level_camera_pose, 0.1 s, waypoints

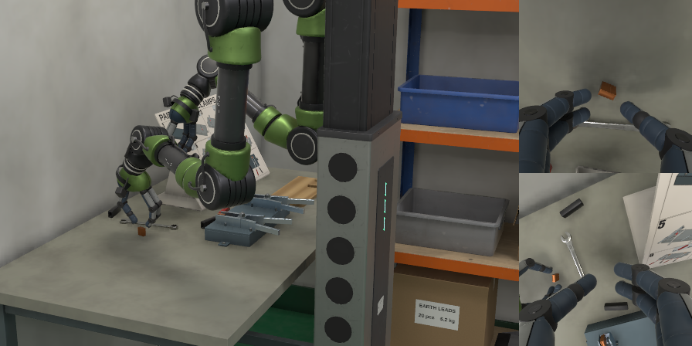R -227 562 2150, -25 97 8, 61 9 79, 19, tips 0 -19 146, 12 18 147, -12 18 146. L -303 705 2003, 13 98 15, -91 6 41, 32, tips 0 25 146, 12 -24 147, -12 -24 146. Base. Camera 1549, 0 28 96, 100 0 0
R443640788475597508561509579019t500500500i500500500m500500500 L424676751513598515409506541032t500500500i500500500m500500500 B500500500

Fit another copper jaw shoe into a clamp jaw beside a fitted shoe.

R443640788475596508561509579019 L424681751513598514409506540032i500499500
